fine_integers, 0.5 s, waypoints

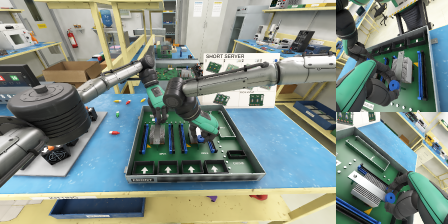R 461 -117 82, 1 1 -100, 6 -100 -1, 18, tips 15 29 124, 24 61 125, 6 63 124, -10 42 56, -22 42 51. L 562 45 83, 2 -1 -100, 83 56 1, 18, tips 15 -31 124, 24 -64 126, 6 -63 125, -11 -42 56, -22 -42 51. Base. Camera 158 1 433, 79 0 -61, 0 -100 0
46073,-11727,8173,-31294,-936,-92,1812,1455,2907,12403,2445,6142,12486,647,6295,12442,-1005,4225,5604,-2198,4189,5096,56227,4525,8273,14589,27591,-4,1778,1456,-3075,12420,2423,-6408,12561,640,-6298,12523,-1053,-4235,5608,-2215,-4218,5077,0,0,0

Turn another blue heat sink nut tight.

46127,-11741,8125,-31365,-179,-13,314,1785,4735,11849,2281,5371,12242,604,5500,12135,-1011,4285,5598,-2161,4190,5083,56076,4362,8280,15292,27344,65,324,1449,-4592,11967,2260,-5606,12279,641,-5640,12269,-1074,-4255,5599,-2173,-4219,5059,-9,-9,-1
